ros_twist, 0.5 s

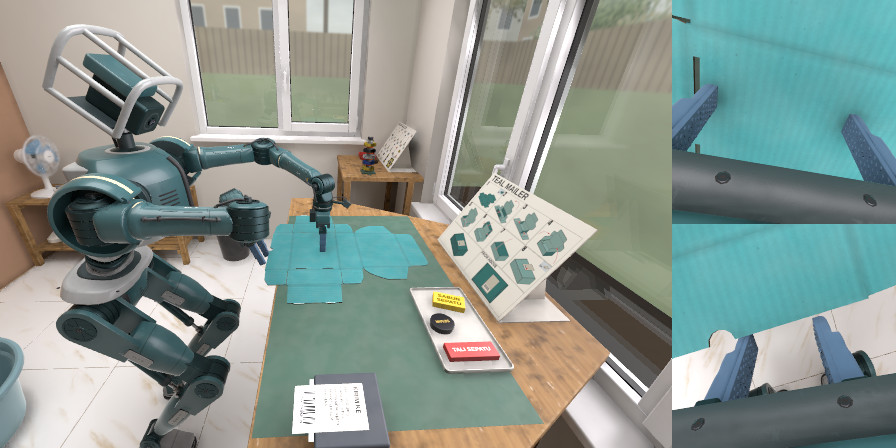R 352 -1 782, 41 -16 -90, -15 -98 10, 50. L 551 79 795, 0 0 -100, -6 -100 0, 110. Base. Camera 460 -865 1329, 13 89 -44, 99 -13 3

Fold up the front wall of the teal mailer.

right_twist: {linear: {x: 0.041, y: -0.015, z: 0.093}, angular: {x: 0.01, y: -0.08, z: 0.01}}
right_gripper: {position: 0.050}
left_twist: {linear: {x: 0.000, y: 0.000, z: 0.000}, angular: {x: 0.00, y: 0.00, z: 0.00}}
left_gripper: {position: 0.110}
cmd_vel: {linear: {x: 0.000, y: 0.000}, angular: {z: 0.000}}
